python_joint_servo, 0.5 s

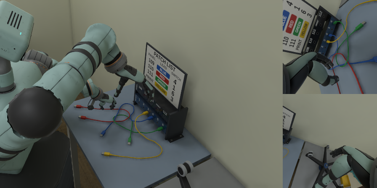R joints 138 48 -88 103 -109 98 -126, 405 0 1309, -1 0 -100, 100 0 -1, 81, tips 13 -10 103, 18 89 104, 3 90 105. L joints -28 59 -2 135 34 -89 79, 265 441 873, -9 28 -95, -94 -34 -1, 30, tips 13 -18 104, 20 -60 105, 5 -61 105. Torso joints 306. Base. Camera 420 -664 1824, 1 80 -61, 100 4 8
right.servo_j([2.416, 0.842, -1.531, 1.803, -1.905, 1.713, -2.201])
right.gripper.move(0.081)
right.move_thumb(0.013, -0.010, 0.103)
right.move_index(0.018, 0.089, 0.104)
right.move_middle(0.003, 0.090, 0.105)
left.servo_j([-0.490, 1.037, -0.042, 2.361, 0.591, -1.550, 1.377])
left.gripper.move(0.030)
left.move_thumb(0.013, -0.018, 0.104)
left.move_index(0.020, -0.060, 0.105)
left.move_middle(0.005, -0.061, 0.105)
torso.move(0.306)
base.move(0.000, 0.000, 0.000)

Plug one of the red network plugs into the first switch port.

right.servo_j([2.416, 0.840, -1.531, 1.802, -1.906, 1.713, -2.200])
left.servo_j([-0.518, 0.610, 0.030, 2.434, 0.637, -2.209, 1.799])
left.move_thumb(0.014, -0.018, 0.104)
left.move_index(0.019, -0.061, 0.105)
